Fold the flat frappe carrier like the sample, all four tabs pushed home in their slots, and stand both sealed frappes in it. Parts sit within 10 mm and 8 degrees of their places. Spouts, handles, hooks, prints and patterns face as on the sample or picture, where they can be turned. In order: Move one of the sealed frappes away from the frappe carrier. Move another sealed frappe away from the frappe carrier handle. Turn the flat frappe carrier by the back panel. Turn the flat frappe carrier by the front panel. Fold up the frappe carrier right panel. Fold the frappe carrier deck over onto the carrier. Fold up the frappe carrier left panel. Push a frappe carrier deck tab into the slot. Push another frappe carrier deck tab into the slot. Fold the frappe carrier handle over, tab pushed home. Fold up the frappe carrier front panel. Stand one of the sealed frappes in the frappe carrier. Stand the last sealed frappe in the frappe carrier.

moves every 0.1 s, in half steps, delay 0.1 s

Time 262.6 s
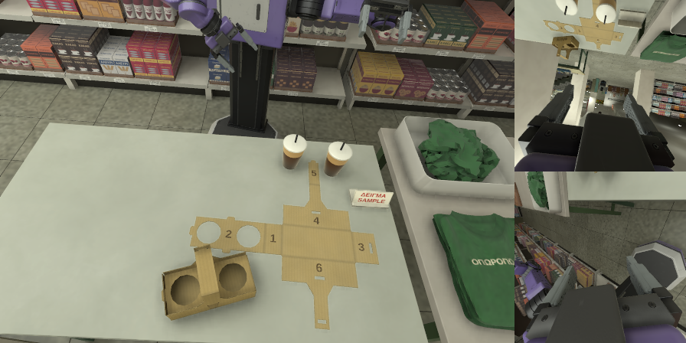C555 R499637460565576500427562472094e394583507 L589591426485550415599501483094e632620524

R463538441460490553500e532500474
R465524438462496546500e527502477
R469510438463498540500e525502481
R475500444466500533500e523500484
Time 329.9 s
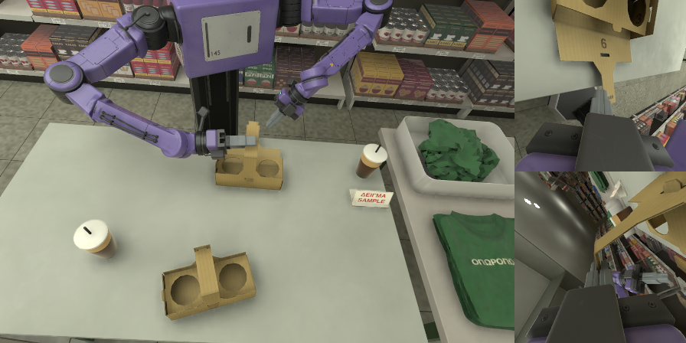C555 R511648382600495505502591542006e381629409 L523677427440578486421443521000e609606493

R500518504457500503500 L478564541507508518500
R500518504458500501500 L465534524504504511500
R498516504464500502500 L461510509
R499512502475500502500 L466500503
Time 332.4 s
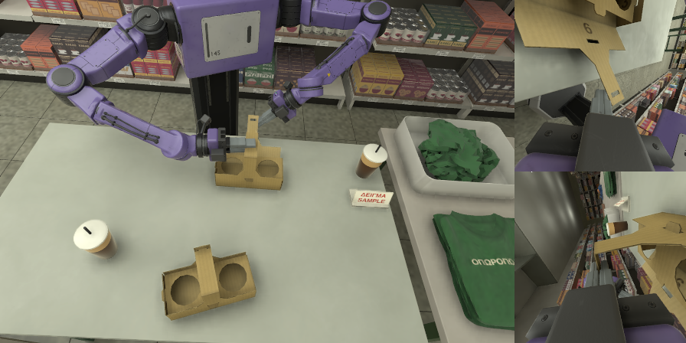C555 R511653383600500507500600502006e381631410 L514674427430571494430432521000e608609489

L492440424e477484453
L489450421e474486449
L489462421e469492445
L490472428
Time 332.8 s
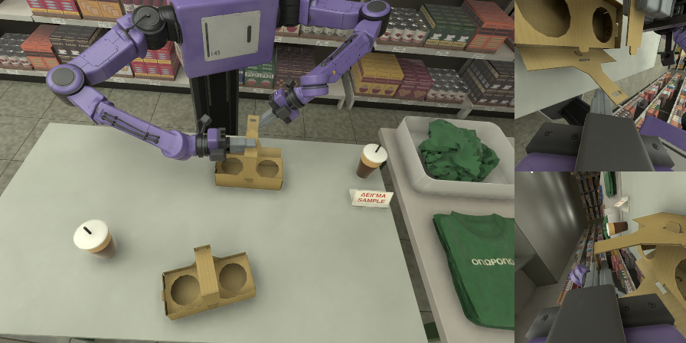C555 R511653383600500507500600502006e381631410 L513663413430571494430432521000e604605481

L494482445
L494490463
L497496481
L499498493
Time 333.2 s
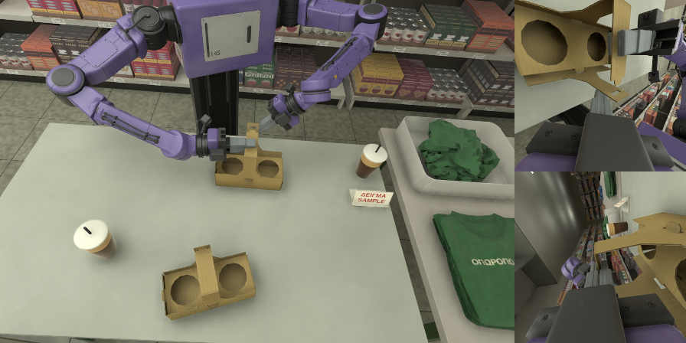C555 R511653383600500507500600502006e381631410 L511660403430571494430432521000e599605473

hold
hold
L501500498
L501500494
L500500489
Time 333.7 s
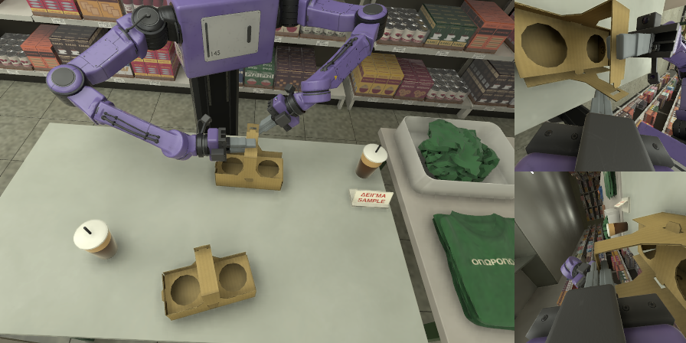C555 R511653383600500506500600502006e381631410 L511660402430571494430432521000e598605473

L498498484
L500498480
L500498480
L499500482
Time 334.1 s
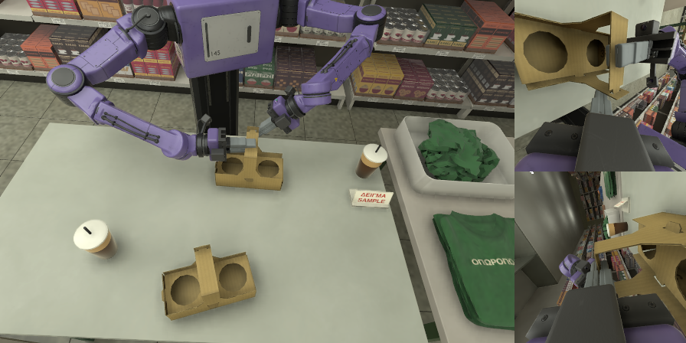C555 R511653383600500506500600502006e381631410 L511659399430571494430432521000e597605471

L500500485
hold
L500500496
L500500509
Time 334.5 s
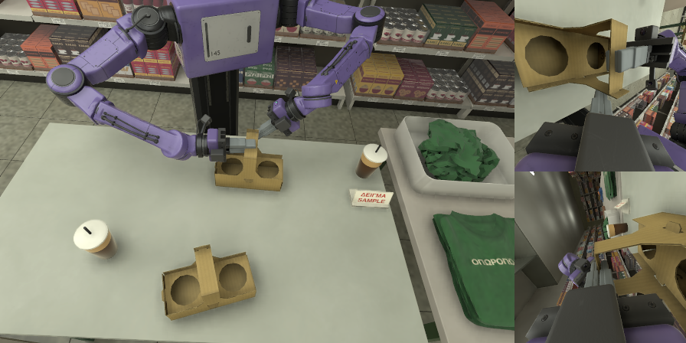C555 R511653382600500506500600502006e381631410 L511659397429571495430432521000e596605469

L502502520
L502502529
L501502529
L500502520
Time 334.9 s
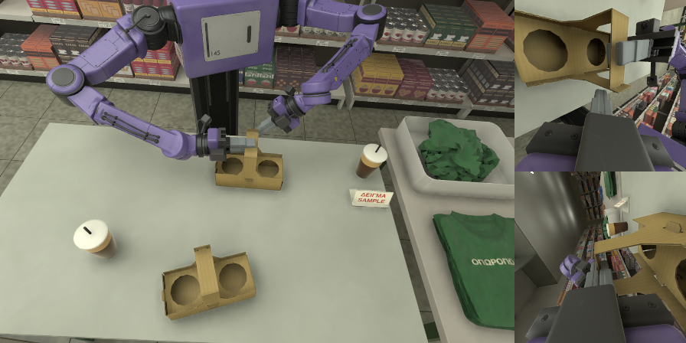C555 R511653383600500506500600502006e381631410 L511659401429571494430432521000e597604471

L500502509
hold
hold
R500502500500500500525 L506490501
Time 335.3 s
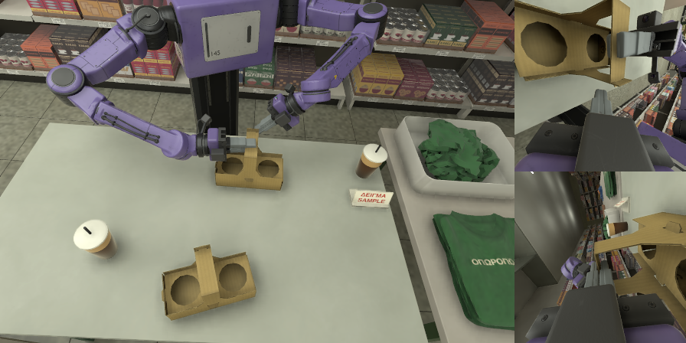C555 R511653383600500506500600502006e381631410 L512660403430571494430432521000e599604473

L515478500e508498512
R497500501 L532464497498498495500e511488520
R493498501 L548460490494494489500
R475498502 L557480479489490480500
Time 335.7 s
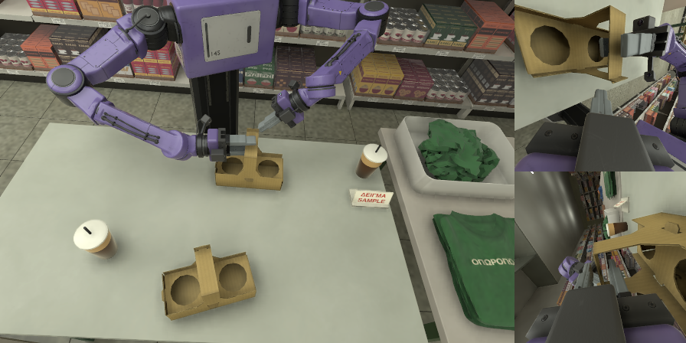C555 R511653383600500506500600502031e381631410 L515655402431572493428433521000e600603475

R455498502 L559510469486488472500
R436492502 L560532463484486467500
R429484502499500502500 L561538461483484464540
R435482504497502512500 L564538463484484462540
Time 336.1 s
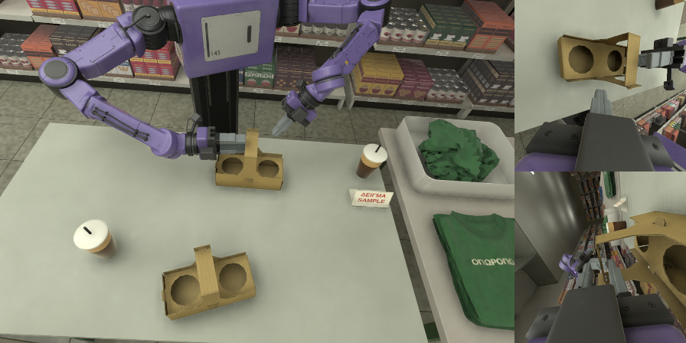C555 R502652383600500506500600502031e376629414 L527657397446582480416449520000e600598478

R447484505494504524500 L564536464484484462540e488474497
R461496505492508534500 L565536465484484462540e487476494
R471508502490510539500 L567538466486484463531e484476491
R475516502490510539500 L567538466486484461500e479472484
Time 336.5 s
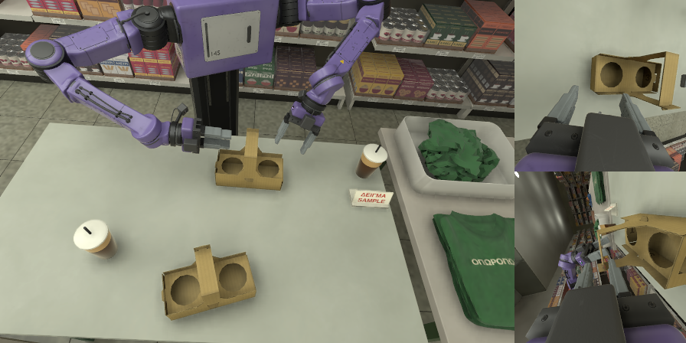C555 R492650384599516502484599499031e368621422 L539664390469589467405473515080e598593477

R475518502490510539500 L566538468488484462500
R477518503491510540500 L555540474490486467500
R477518503491510542500 L541540481493490475500
R478518501491510542500 L522538490496494485500
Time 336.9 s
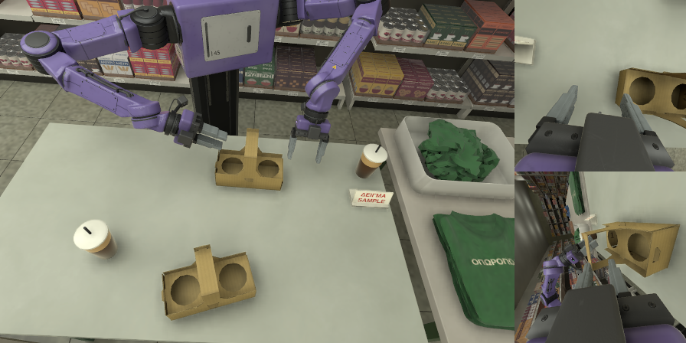C555 R487654385591540494459591494031e365618427 L551671384493591459400495507080e594588474

R478518501491510542500 L508532497
R478518501491510542500 L499526502
R478518501491510540500 L496522500
R478518501493510541500 L496516500
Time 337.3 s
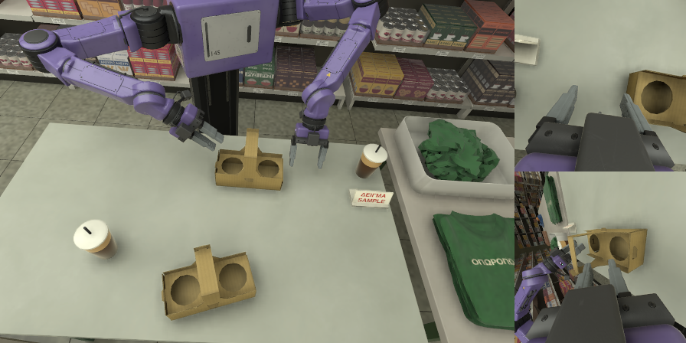C555 R483657385577562486436577492031e364617427 L552677383498591458400500505080e592588471

R477518503493512541500 L497512501
R477518503492512542500
R478518506493510541500
R479518504493510541500
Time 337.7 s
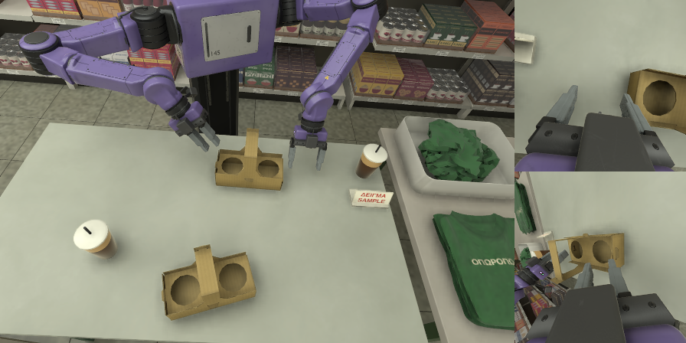C555 R479660385556579478418557494031e367616423 L552679383498591458400500505080e591589470

R479518504493510541500e534498456
R477518503493510541500e542502455
R478518506495510541500e544500454
R478518506495510541500e549490454
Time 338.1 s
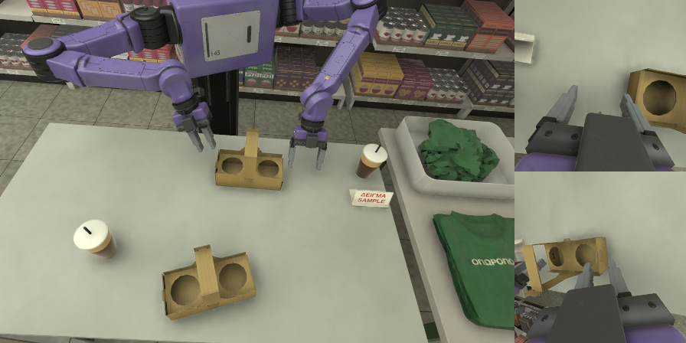C555 R475664386532590471406533498031e373615416 L552679383498591458400500505080e591589470

R478518506495510541500e553488453
R481522505494510539500e551488457
R483526504496508535500
R490528502496506524500
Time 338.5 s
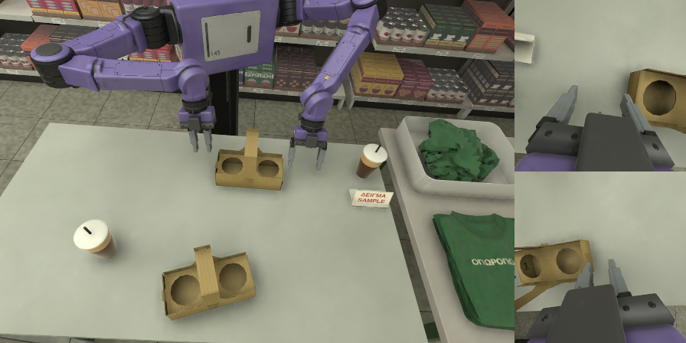C555 R471668387506594467400508503031e382613407 L552679384498591458400500505080e591589470

R497528501
R502526501
R504524502
R504518502
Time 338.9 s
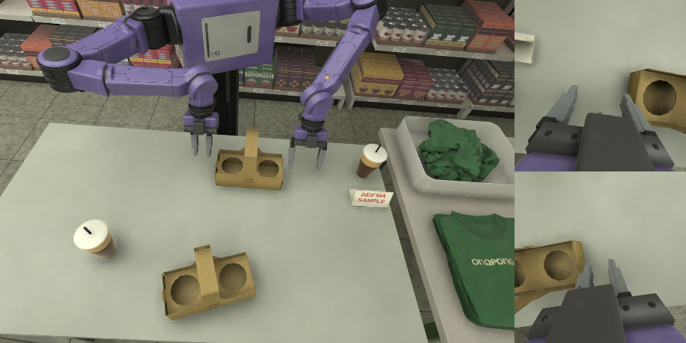C555 R470673387498594465400500505031e388613403 L552679383498591458400500505080e591589470

R502514501
hold
hold
hold
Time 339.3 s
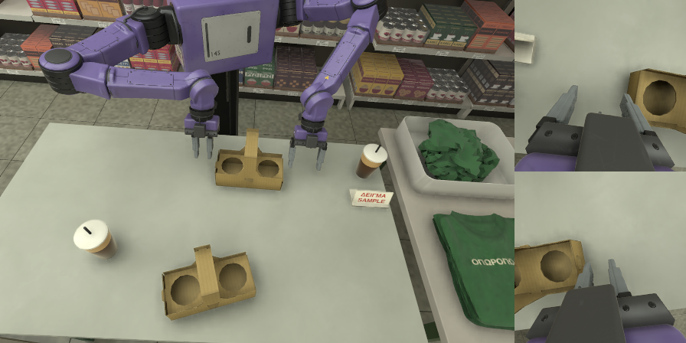C555 R471675387498594465400500505031e388614403 L552679383498591458400500505080e591589470

R506502501 L494502499
R513506499 L487506501
R520508498 L482508501
R522506499 L480508502
R520504500 L481504503
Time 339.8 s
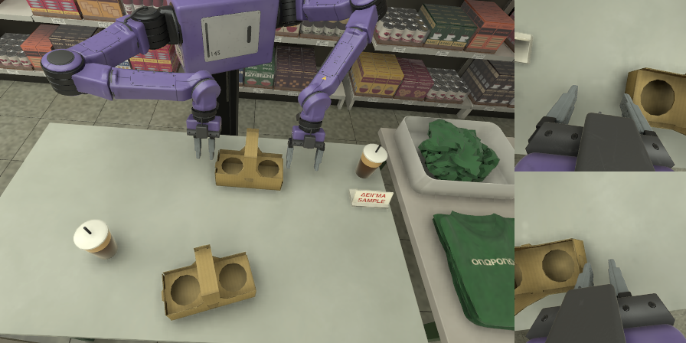C555 R473676387498594465400500505031e390614402 L550680384498591458400500505080e590589469

R513502499 L484502502e496502494
R507500499 Le499502497
hold
R496498500 L502498501
